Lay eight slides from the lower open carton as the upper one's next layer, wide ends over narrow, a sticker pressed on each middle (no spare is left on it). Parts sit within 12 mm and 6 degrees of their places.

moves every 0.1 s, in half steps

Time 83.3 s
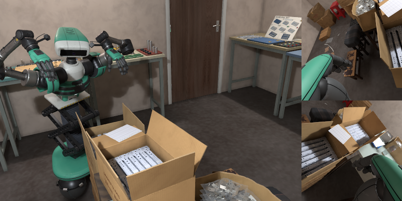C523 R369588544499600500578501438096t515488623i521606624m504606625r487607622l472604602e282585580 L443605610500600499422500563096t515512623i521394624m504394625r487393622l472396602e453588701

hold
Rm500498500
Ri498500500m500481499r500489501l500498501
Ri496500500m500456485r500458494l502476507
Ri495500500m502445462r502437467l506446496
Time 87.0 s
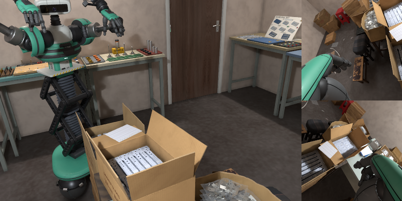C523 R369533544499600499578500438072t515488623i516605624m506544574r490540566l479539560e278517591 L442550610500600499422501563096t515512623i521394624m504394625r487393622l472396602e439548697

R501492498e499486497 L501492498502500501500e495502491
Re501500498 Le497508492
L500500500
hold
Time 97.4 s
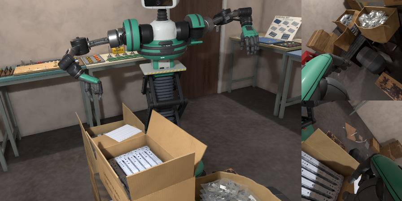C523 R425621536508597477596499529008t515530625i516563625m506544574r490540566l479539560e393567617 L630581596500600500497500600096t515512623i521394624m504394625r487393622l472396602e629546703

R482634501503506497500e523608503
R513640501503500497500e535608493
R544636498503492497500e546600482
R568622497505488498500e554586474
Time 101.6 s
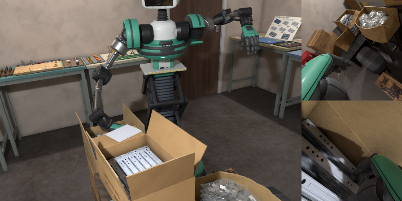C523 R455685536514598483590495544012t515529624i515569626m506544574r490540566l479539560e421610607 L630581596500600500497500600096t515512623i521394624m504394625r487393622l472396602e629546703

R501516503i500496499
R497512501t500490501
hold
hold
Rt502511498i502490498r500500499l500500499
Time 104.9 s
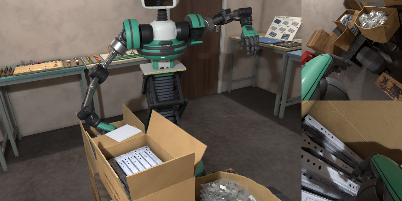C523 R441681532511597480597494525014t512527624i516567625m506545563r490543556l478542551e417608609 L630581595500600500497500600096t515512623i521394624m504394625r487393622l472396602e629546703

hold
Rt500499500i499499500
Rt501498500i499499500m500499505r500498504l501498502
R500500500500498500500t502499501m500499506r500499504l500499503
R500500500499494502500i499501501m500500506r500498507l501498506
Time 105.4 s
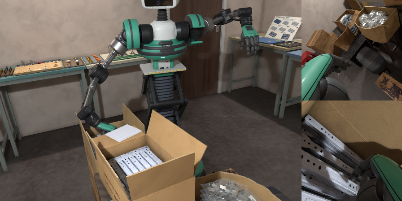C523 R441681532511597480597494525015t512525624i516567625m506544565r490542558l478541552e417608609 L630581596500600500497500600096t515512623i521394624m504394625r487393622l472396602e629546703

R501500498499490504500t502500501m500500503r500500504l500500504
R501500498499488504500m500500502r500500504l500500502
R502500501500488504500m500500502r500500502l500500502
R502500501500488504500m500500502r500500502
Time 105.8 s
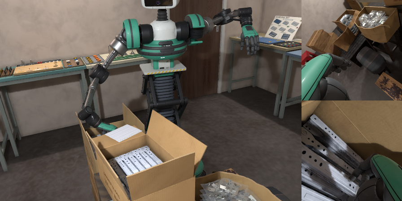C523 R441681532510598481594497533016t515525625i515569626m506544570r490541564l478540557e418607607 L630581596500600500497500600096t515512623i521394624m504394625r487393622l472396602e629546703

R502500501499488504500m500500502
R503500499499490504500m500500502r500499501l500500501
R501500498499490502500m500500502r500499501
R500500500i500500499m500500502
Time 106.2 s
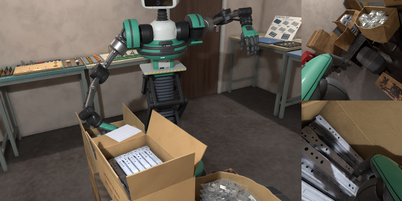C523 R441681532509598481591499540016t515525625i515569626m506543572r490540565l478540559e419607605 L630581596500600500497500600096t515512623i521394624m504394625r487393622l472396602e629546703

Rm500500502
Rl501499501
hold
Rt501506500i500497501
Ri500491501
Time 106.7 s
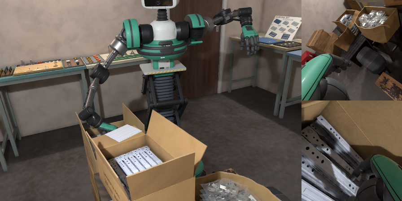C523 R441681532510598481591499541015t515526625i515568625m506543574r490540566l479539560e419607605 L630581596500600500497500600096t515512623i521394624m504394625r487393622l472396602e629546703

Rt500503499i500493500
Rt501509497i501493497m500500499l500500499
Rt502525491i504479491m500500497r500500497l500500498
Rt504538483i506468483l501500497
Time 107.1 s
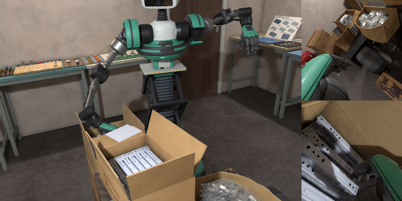C523 R441681532509598481591499541010t515529624i515564625m506544573r490540565l479539559e419607605 L630581596500600500497500600096t515512623i521394624m504394625r487393622l472396602e629546703

Rt504535485i506470486m500500497r500500497
Rt502526490i503478491m500500497r500500497l501501497
Rt501519494i502485495m500500497r500500497
Rt502518494m500500497r500500497l500500498
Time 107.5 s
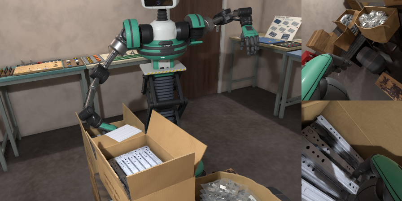C523 R441682532509598481591499541009t515530624i515564625m507544569r490540561l479540555e419607605 L630581596500600500497500600096t515512623i521394624m504394625r487393622l472396602e629546703

Rm500500497r500500497l500500498
R500488500m500500497l500500498
R500460500
R497432503t502521493i503480493m500500497r500501498l500501498
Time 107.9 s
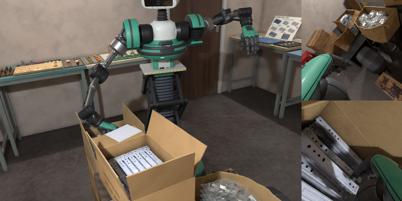C523 R441678531509598481591499541009t515530624i515565625m507544566r490540558l479540553e417606606 L630581595500600500497500600096t515512623i521394624m504394625r487393622l472396602e629546703

R490412515t502526490i504476490
R480412533500500500500t503530488i505472488m500501498e442460543
R467432560t504533485i506469485r499501499l500501499
R461444575500500500500t505537482i507466482m500501499
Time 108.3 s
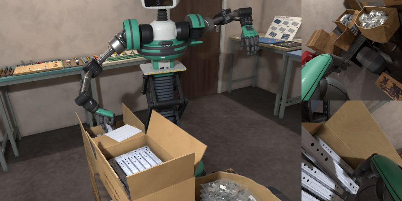C523 R437662539509598480591500541009t515530624i515564625m507544563r490541557l478541551e406598615 L630581595500600500497500600096t515512623i521394624m504394625r487393622l472396602e629546703

R462434573t505538481i507464481r499502499
R471410555
R482386529
R484374496503504499500
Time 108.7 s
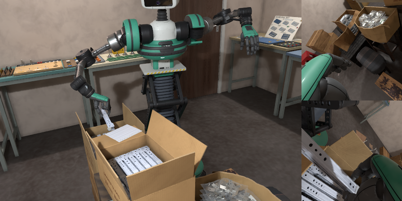C523 R431644551509598480591500541009t516531624i515564625m507545563r490542556l478541551e396586627 L630581596500600500497500600096t515512623i521394624m504394625r487393622l472396602e629546703

R476374462503510499500e488456476
R469384442501514498500e489440457
R468400435500514500500
R471412439500514500500
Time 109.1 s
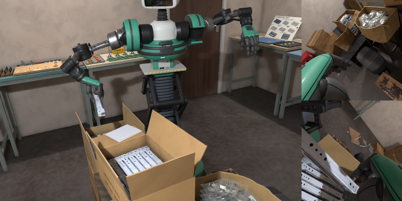C523 R425621540507598480594500533009t516531624i515564625m507545563r490543556l478541551e394574620 L630581595500600500497500600096t515512623i521394624m504394625r487393622l472396602e629546703

R470424447500512500500e496366462
R473436455498512499500e506358464
R480448459497510501500
R493470474
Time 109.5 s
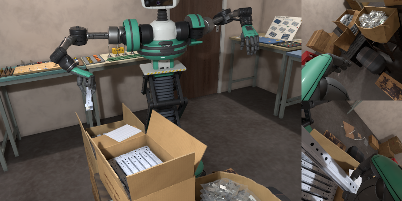C523 R420607531506598480597499525009t516531624i515564625m507545563r490543556l478541551e395549612 L630581595500600500497500600096t515512623i521394624m504394625r487393622l472396602e629546703

R497488490
hold
hold
hold
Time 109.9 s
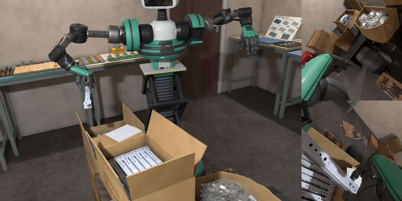C523 R419606529506598480597500525009t516531624i515564625m507545563r490543556l478541551e396547611 L630581595500600500497500600096t515512623i521394624m504394625r487393622l472396602e629546703

B503500509
B508499525
B514499543
B518499555
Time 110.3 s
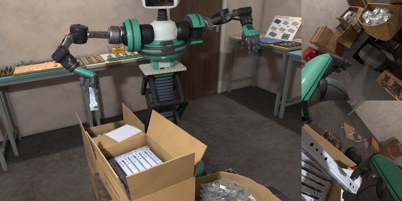C523 R428606521507598480595500531009t516531624i515564625m507545563r490543556l478541551e399547600 L634581601500600500490500600096t515512623i521394624m504394625r487393622l472396602e626546708

B520499560
B519499557
B515499547
B510499531
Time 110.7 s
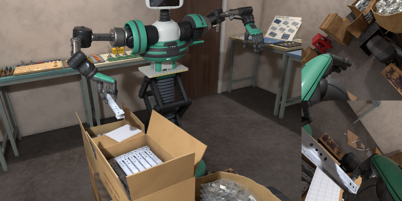C523 R453607499510598482589500546009t516531624i515564625m507545563r490543556l478541551e411547574 L643581612500600500474500597096t515512623i521394624m504394625r487393622l472396602e617546717

hold
B501500504
B500500502
B501500504
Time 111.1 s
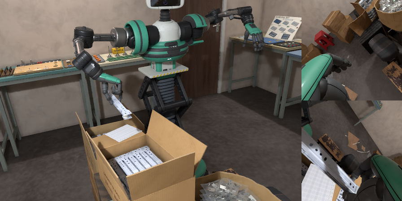C523 R457606498511598482587500549009t516531624i515564625m507545563r490543556l478541551e413547570 L643581615500600500472500596096t515512623i521394624m504394625r487393622l472396602e616546719

B502500505
B503499507
B503499508
B503500510
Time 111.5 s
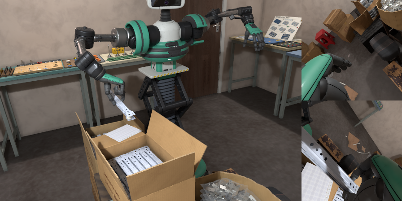C523 R460606495511598482586500550009t516531624i515564625m507545563r490543556l478541551e415547567 L645581616500600500470500595096t515512623i521394624m504394625r487393622l472396602e614546720

B503500511
B504500512
B504500513
B505499515
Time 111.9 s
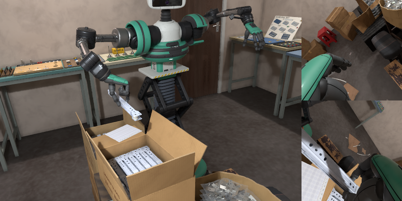C523 R466606492512598482585500553009t516531624i515564625m507545563r490543556l478541551e418547562 L646581619500600500467500594096t515512623i521394624m504394625r487393622l472396602e612546722

B505499516
B505499516
Rt503538481 B505500516
B506500517
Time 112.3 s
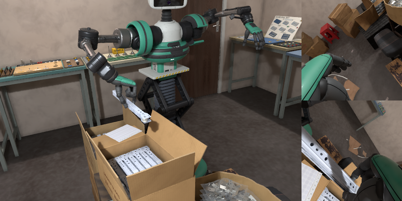C523 R474606487512598483582500557009t516531624i515564625m507545563r490543556l478541551e423547555 L648581623500600500462500593096t515512623i521394624m504394625r487393622l472396602e609546724

B506500518
B506499519
B506499519
B506499518
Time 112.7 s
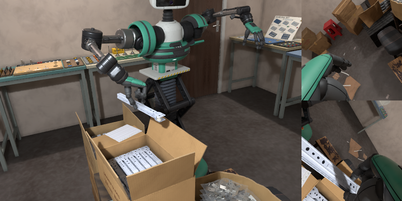C523 R484606483513598484579500562009t513531623i516564625m507545563r490543556l478541551e429547548 L650581628500600500457500590096t515512623i521394624m504394625r487393622l472396602e606546726

B506499517
B506500517
B505500518
Rt507538481 B505500517
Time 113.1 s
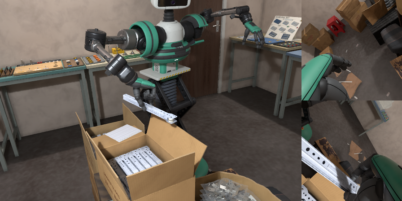C523 R493606479514598484576500566009t513531623i516564625m507545563r490543556l478541551e435547541 L651581632500600500453500588096t515512623i521394624m504394625r487393622l472396602e602546728

B505499516
B505499515
B505499514
B504500513
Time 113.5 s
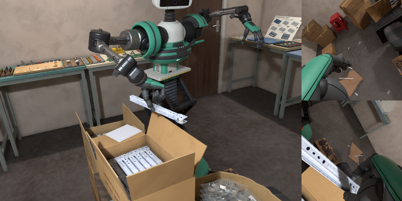C523 R501606476515598485572500569009t514531624i516564625m507545563r490543556l478541551e440547535 L652581636500600500449500586096t515512623i521394624m504394625r487393622l472396602e599546730

B504500512
B503500511
B503500509
B503500508
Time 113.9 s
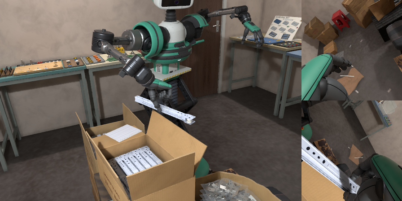C523 R507606474515598485570500571009t514531624i516564625m507545563r490543556l478541551e444547532 L653581639500600500446500584096t515512623i521394624m504394625r487393622l472396602e597546731

B502499506
B501499505
hold
Rt508538481 B501500502
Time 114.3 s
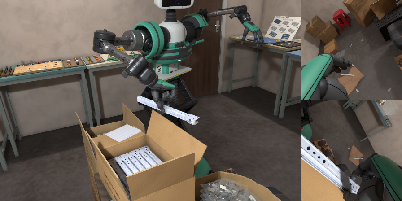C523 R509606473515598486569500572009t514531624i516564625m507545563r490543556l478541551e446547530 L653581640500600500445500583096t515512623i521394624m504394625r487393622l472396602e595546732

hold
hold
hold
hold
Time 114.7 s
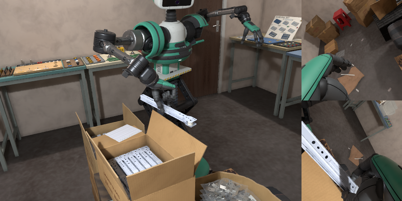C523 R510606473515598486569500572009t518531624i515564625m507545563r490543556l478541551e446547530 L653581641500600500444500583096t515512623i521394624m504394625r487393622l472396602e595546732

hold
hold
Rt502538481
hold
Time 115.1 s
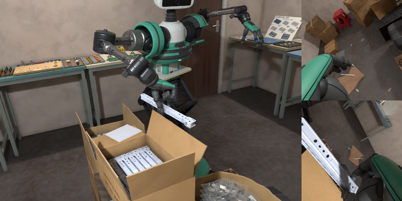C523 R510606473516598486569500572009t518531624i515564625m507545563r490543556l478541551e446547530 L653581641500600500445500583096t515512623i521394624m504394625r487393622l472396602e595546732

hold
hold
hold
hold
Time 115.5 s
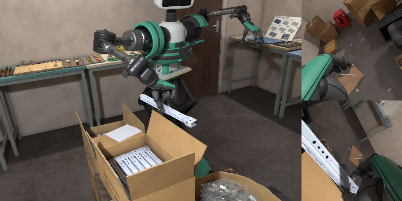C523 R510606473516598486569500572009t518531624i515564625m507545563r490543556l478541551e446547530 L653581641500600500445500583096t515512623i521394624m504394625r487393622l472396602e595546732

hold
hold
hold
hold
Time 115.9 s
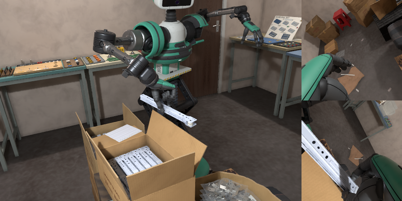C523 R510606473516598486569500572009t518531624i515564625m507545563r490543556l478541551e446547530 L653581641500600500445500583096t515512623i521394624m504394625r487393622l472396602e595546732

Rt502538480
hold
hold
hold
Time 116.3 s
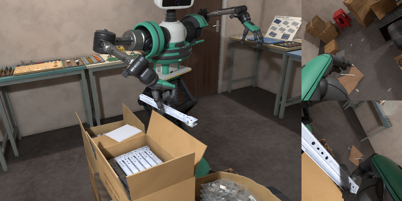C523 R510606473516598486569500572009t516531624i515565625m507545563r490543556l478541551e446547530 L653581641500600500445500583096t515512623i521394624m504394625r487393622l472396602e595546732

R496496499500502500500
R484490491498506499500
R467484480497514501500e481532510
R454484471497522501500e476556512
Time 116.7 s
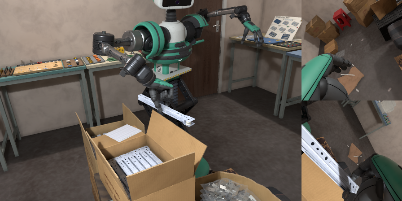C523 R506605471515598484573501569009t516531623i515565625m507545563r490543556l478541551e444551531 L653581641500600500445500583096t515512623i521394624m504394625r487393622l472396602e595546732

R448488468500528500500
R455494471502530501500
R468500478504526501500e498556506
R484502487504516501500e503540503
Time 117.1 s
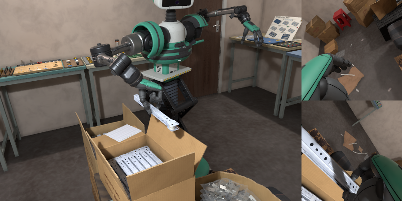C523 R497604465511598482585500553009t516531623i515565625m507545563r490543556l478541551e441564533 L653581641500600500445500583096t515512623i521394624m504394625r487393622l472396602e595546732

R495500496t503538481
R500498500500502500500
hold
R499496502
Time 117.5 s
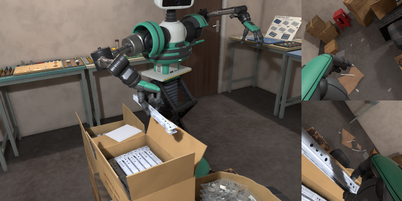C523 R497604464511598482586500550009t515531623i515565625m507545563r490543556l478541551e442567533 L653581641500600500445500583096t515512623i521394624m504394625r487393622l472396602e595546732

R500496500
R498500488e507490494
R492504477e514488486
R490504470e522500483
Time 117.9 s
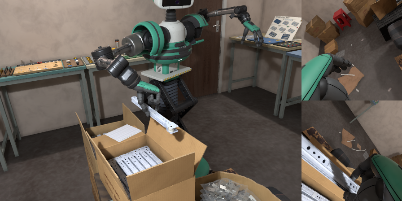C523 R496604462511598482586500550009t514531623i516565625m507545563r490543556l478541551e443566531 L653581641500600500444500583096t515512623i521394624m504394625r487393622l472396602e595545732

R489508468e533528481
R487516456
R484530448
R486540454
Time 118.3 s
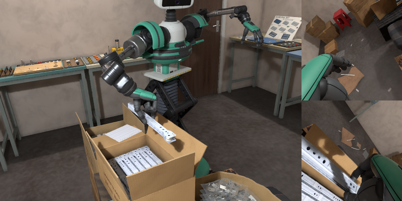C523 R492609452511598482586499550008t513531623i516565625m507545563r490543556l478541551e454572525 L653581641500600500445500583096t515512623i521394624m504394625r487393622l472396602e595545732

R490542470
R494526487
hold
R498496499
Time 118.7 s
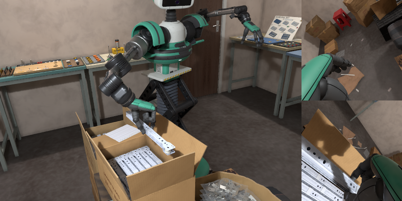C523 R491615448511598482586500550008t513531623i516565625m507545563r490543556l478541551e460574523 L653581641500600500444500583096t515512623i521394624m504394625r487393622l472396602e595545732

hold
Rt507537481
R500500500 L500502500
R499510502e503520499 L500512500e494496498
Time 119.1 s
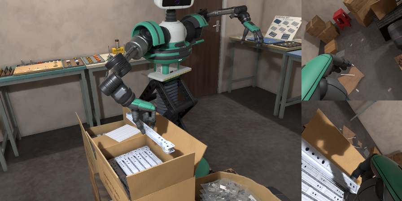C523 R491615448510598482586500550009t514531623i516565625m507545563r490543556l478541551e460574522 L653581641500600500445500583096t515512623i521394624m504394625r487393622l472396602e595545732

R501526503e510546497 L502528501e490500494
R502544501e512564496 L500544500e489510491
R500546500501500503500e512566496 L500546500e488518493
R502538501e510560497 L500538500e490524494
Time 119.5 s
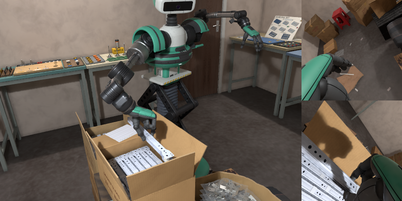C523 R491623448510598482587500550009t514531623i516565625m507545563r490543556l478541551e462585522 L653589641500600500445500583096t515512623i521394624m504394625r487393622l472396602e593547731

R501520503500500500500e508550497 L499522502e490524494
R499502502e505528498
Re504508500
hold
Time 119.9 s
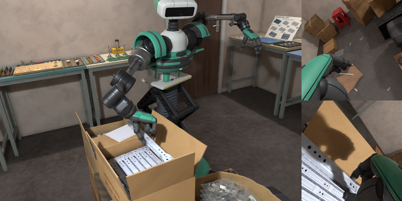C523 R491626448510598482587501550009t514531623i516565625m507545563r490543556l478541551e464592522 L653592641500600500445500583096t515512623i521394624m504394625r487393622l472396602e591550730

hold
hold
R506528500498500499500
R511558500496500499500t507538481
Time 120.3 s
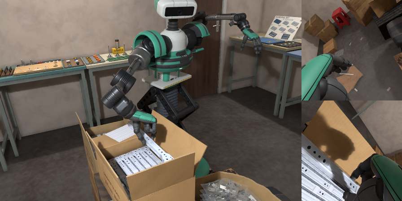C523 R491628448510598481587501550009t514531623i516565625m507545563r490543556l478541551e464593522 L653592641500600500445500583096t515512623i521394624m504394625r487393622l472396602e591550730

R514580502495500496500
R515584500495500496500
R513580501496500499500
R507566499
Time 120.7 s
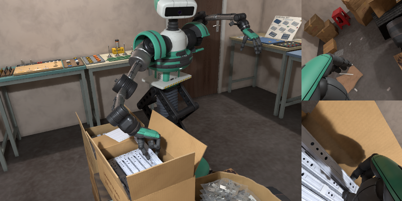C523 R494645448512597479587500550009t517531624i515564625m507545563r490543556l478541551e465600524 L653592641500600500445500583096t515512623i521394624m504394625r487393622l472396602e591550730

R502554501
R502540501
R501522503
hold
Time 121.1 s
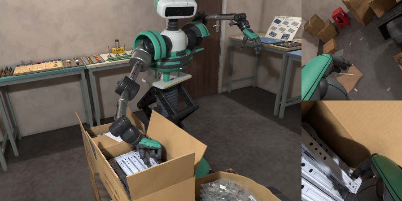C523 R495654448512597478587500550009t517531624i515564625m507545563r490543556l478541551e467602524 L653592641500600500445500583096t515512623i521394624m504394625r487393622l472396602e591550730

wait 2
R500502500t502530488i505472488
Rt501511497i502490497
Rt500499500i500501500
Rt500499500i500501500
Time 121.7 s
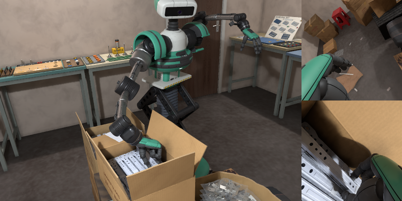C523 R495654448512597478587501550011t516530624i515567625m507545563r490543556l478541551e467602524 L653592641500600500445500583096t515512623i521394624m504394625r487393622l472396602e591550730

Rt500498500i500501500
Rt500497500i500501500
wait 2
R498496499t501497500
R496472499
R495440496
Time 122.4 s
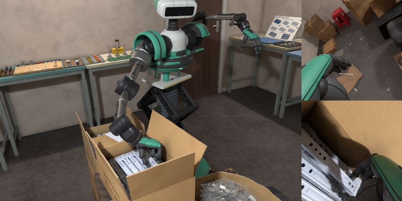C523 R495652448512597478586501550016t517526623i515569625m507545563r490543556l478541551e467601524 L653592641500600500445500583096t515512623i521394624m504394625r487393622l472396602e591550730

R491404494497500501500m500500501
R489380496497502503500t499499501m500499505r500498503l501498503
R497368503491504511500i500499500m500498507r500498506l501498505
R508368512488504519500m500498508r500499505l500499504e469468503
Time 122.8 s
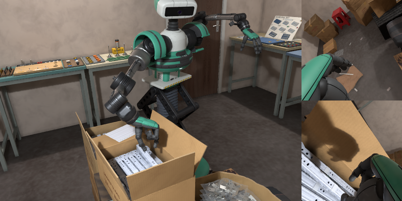C523 R493629447508596474587506549016t516525624i515568625m507544567r490541559l479540553e462596524 L653592641500600500445500583096t515512623i521394624m504394625r487393622l472396602e591550730

R517388517487504521500t499500500m500500506r500500503l500499502e464460503
R519416518488504519500i500500501r500500502l500500502e471464501
R513456512493502512500r500500502e487480501
R506484502m499500502r500500502
